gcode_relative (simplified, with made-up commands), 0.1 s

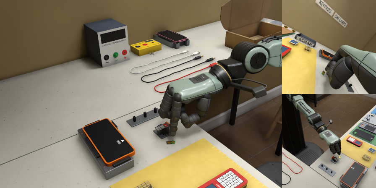R 607 -96 35, 45 -1 -89, 87 -24 44, 0, tips 27 53 96, 23 58 149, 8 53 90, -14 48 80. Camera 893 336 461, -36 -77 -52, -89 46 -6

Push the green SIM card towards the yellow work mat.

G91 G1 X-0.2 Y-0.7 Z-4.5
